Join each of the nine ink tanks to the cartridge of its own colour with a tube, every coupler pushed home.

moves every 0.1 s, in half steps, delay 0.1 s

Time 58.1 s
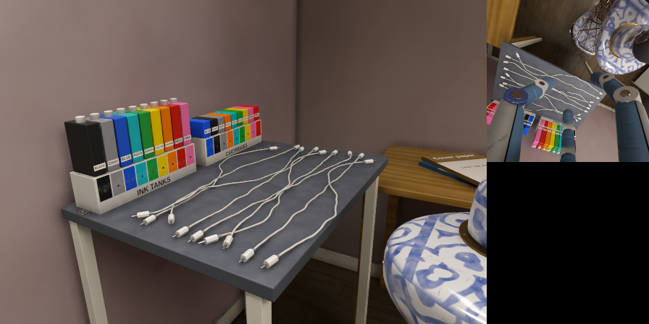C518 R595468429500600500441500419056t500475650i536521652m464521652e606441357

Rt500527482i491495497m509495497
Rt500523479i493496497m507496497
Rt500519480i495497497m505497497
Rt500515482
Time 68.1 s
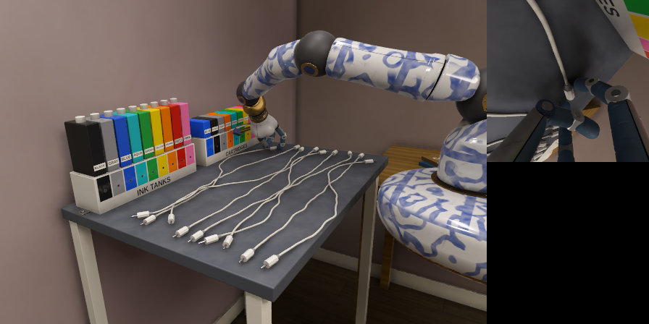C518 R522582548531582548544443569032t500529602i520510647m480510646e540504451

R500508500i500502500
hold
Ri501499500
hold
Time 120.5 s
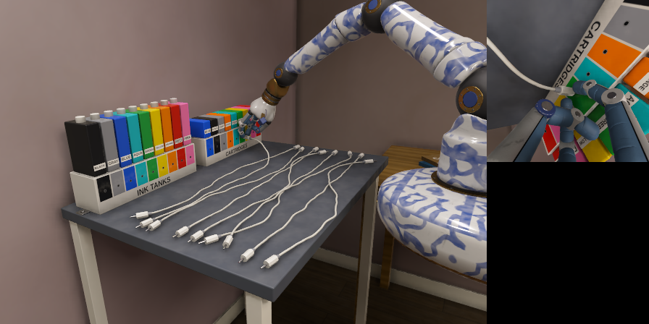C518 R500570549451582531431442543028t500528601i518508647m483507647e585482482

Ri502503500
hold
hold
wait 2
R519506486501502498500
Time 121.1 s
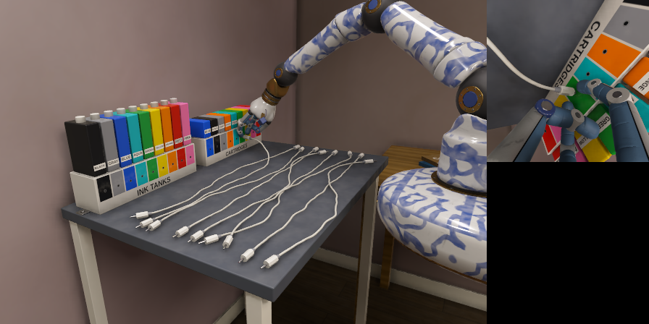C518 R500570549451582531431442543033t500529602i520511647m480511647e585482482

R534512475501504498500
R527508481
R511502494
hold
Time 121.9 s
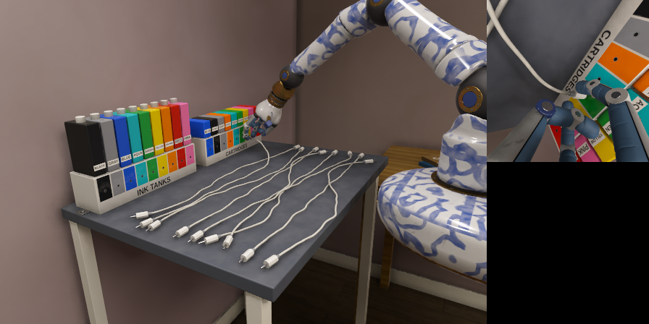C518 R505572546452582532431443544025t500529602i515508647m485508647e587478480

Ri490494497m510494497
Ri492495497m509495497
Ri491496497m507496497
Ri488495495m510496495
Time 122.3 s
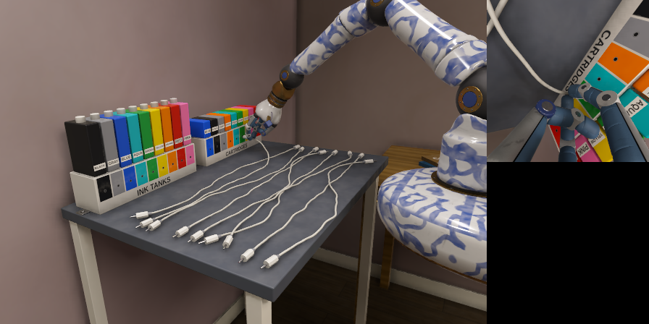C518 R505572546452582532431442544015t500529602i508504646m492503646e587478480

Rt500500499i487495494m514495493
Ri485495492m515496492
Ri483495490m516497491
Ri482496490m518497490
Rt500500501i482497490m519498490
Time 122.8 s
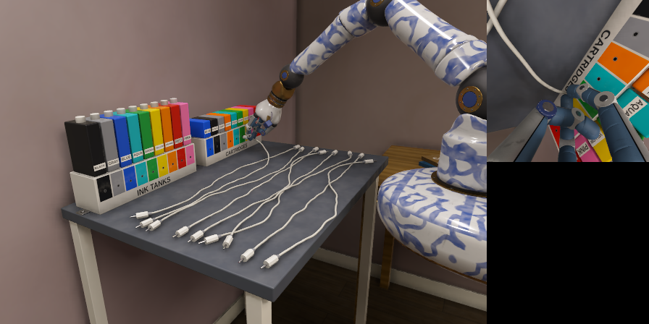C518 R505572546452582532431442544014t500529602i507503646m492503646e587478480

hold
R500500500
R491498507
R479494513
R472494516
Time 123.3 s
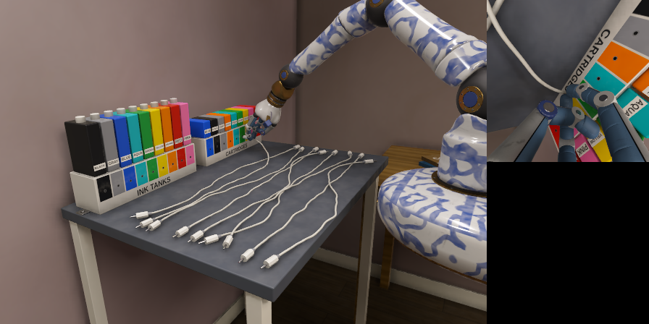C518 R505572547452582531431443544013t500529602i508500646m493500645e587478480

R469494518t500499498i493506498m506505498
R468494519i492510498m507511498
R466496520501500503500i494511499m505512500
R469498518i496512502m504513503
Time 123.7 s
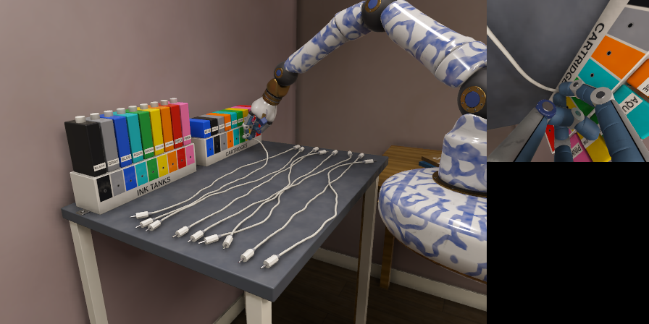C518 R501570549453583531430444545019t500528600i508491641m492491640e583482481

R477502514t500500501i497513504m502514505
R480504511t500501502i498513506m502513506
R482508508
R496508500
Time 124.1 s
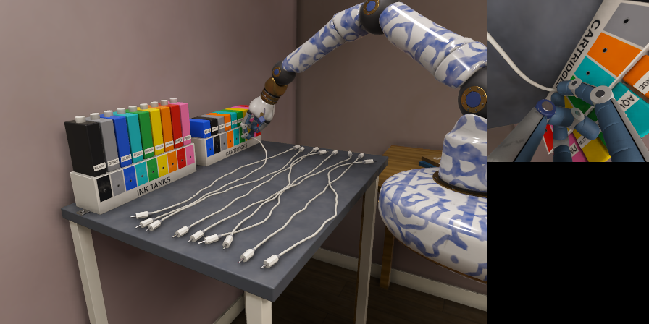C518 R500570549453583531430444545022t500528602i508488640m493488640e583482481

R508508490
R517510485
R519510484t500499498i494512501m505512501
R513508490i492511499m508511499
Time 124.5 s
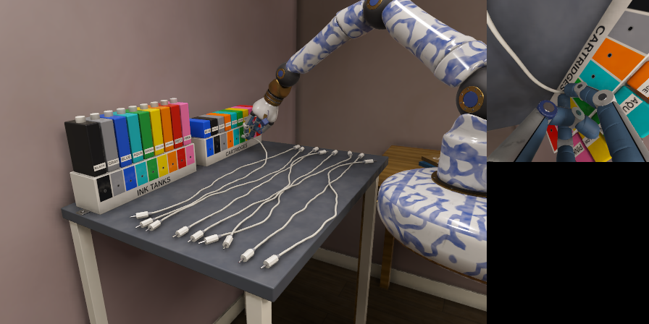C518 R503571547452582531431443544014t500529602i508501646m492500646e585480481

Ri488508495m512508495
Ri486503492m516502492
Rt500500501i484497491m518497490
Rt500501502i498505497m502505497
Ri505508499m495509499
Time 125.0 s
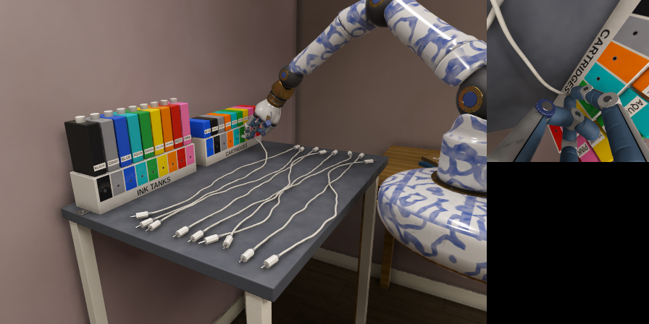C518 R505572546452582531431443544018t500528601i508508646m492508646e586478480

hold
Rt500499498i506507499m494507499
R497498501i509507501m491506501
Ri507501502m487507503
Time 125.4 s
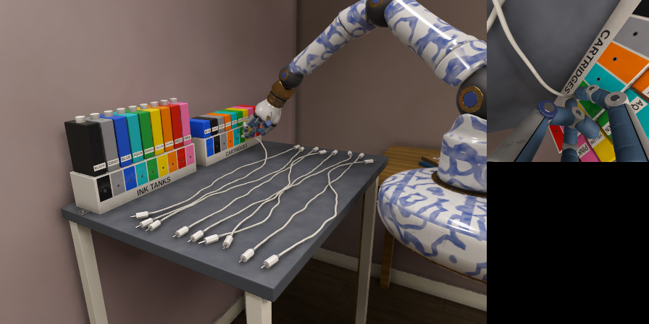C518 R505572546452582531431443544028t500528601i513516644m488513644e587478480

Ri505497502m491501503
Ri502495501m497497502
Rt500500501m501495501
Rt500501501i500498500m503496500
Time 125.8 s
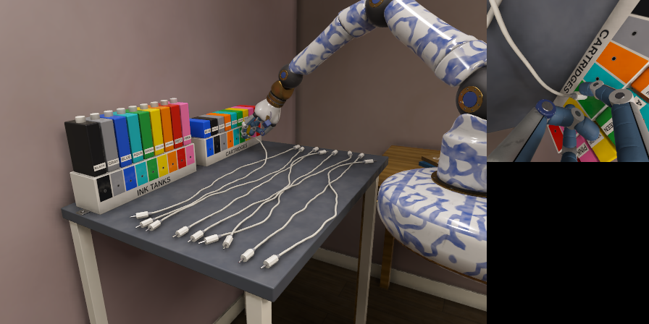C518 R504572546452582531431443544036t500528600i519513646m478515647e586478480

Rt500501502
Ri501499500
Rm500499500
R502496496
R506480481500498500500
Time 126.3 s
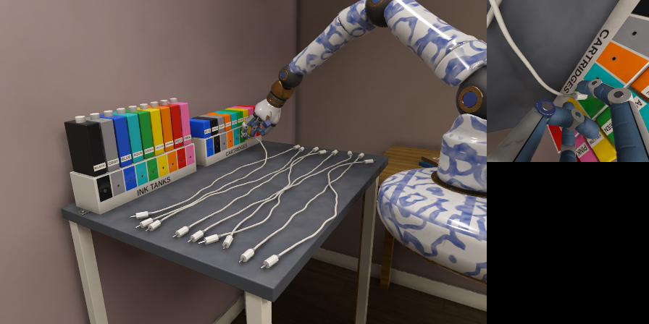C518 R505572546452582531431443544034t500529602i520512646m480512647e587478480

R507462457500494500500
R496458431500484500500
R480464412500474500500
R469474403500468500500
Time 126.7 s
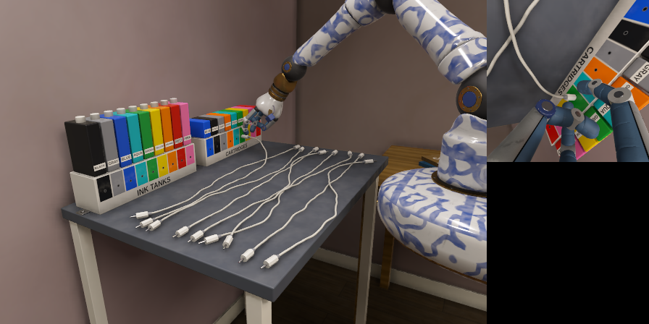C518 R503564532449582526427442536034t500529602i520512646m480512647e591470475

R462480402500466500500
R458486403498464499500
R454490401498464499500
R453492403497464501500
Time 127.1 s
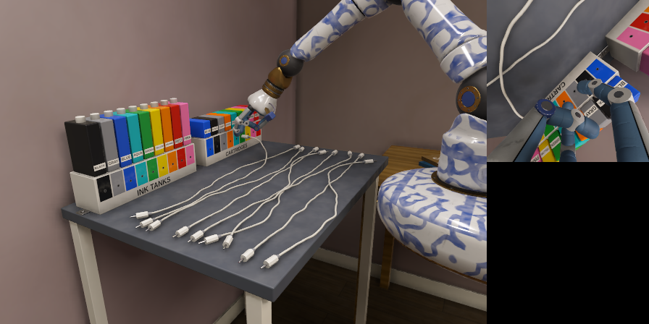C518 R495561511444582513420443517034t500529602i520512646m480512647e592467472

R452492402499464502500
R453494405500464500500e488514508
R452496402500464500500e482518508
R451498404498464499500e475518507
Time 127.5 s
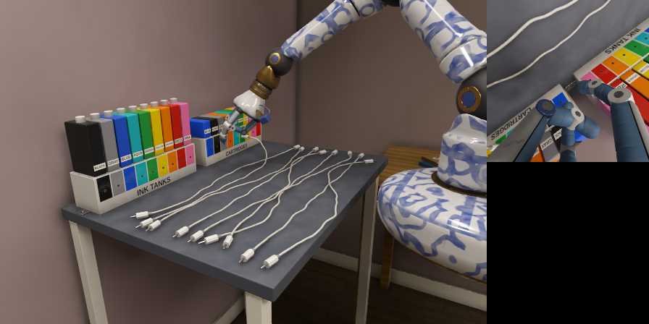C518 R484560490443582498418443495034t500529602i520512646m480512647e589468473

R451498404498464499500e468520504
R450498406499464502500
R450498406499464502500
R450498406500466500500
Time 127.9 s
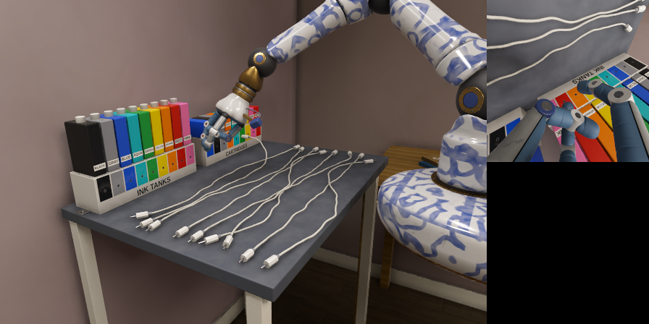C518 R474559469445582483422443474034t500529602i520512646m480512647e581473473

R451502404500466500500
R451502404500466500500
R451502404498464499500
R451504404497464501500
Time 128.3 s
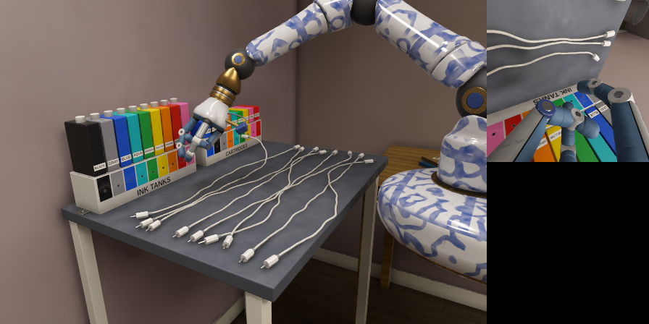C518 R465560451451582472429443457034t500529602i520512646m480512647e573477471

R450506406499466502500
R450510406500468500500
R452516407500470500500
R460524423499476502500
